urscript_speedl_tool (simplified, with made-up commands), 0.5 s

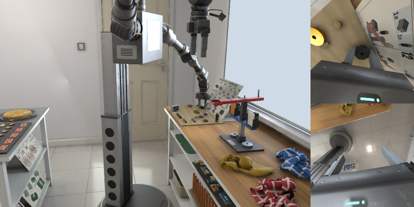R 166 71 1022, 0 100 0, 17 0 -98, 110. L 406 605 2143, 0 100 0, 85 0 -53, 38. Base. Camera 629, 0 26 97, 100 0 0

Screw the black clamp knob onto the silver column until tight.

right: speedl(in_tool([0.000, 0.000, 0.000, 0.00, 0.00, 0.00]), a=5)
right: rq_move(0)
left: speedl(in_tool([0.000, 0.001, 0.000, 0.01, 0.00, 0.00]), a=5)
left: rq_move(253)
set_base([0.000, 0.000, 0.000])
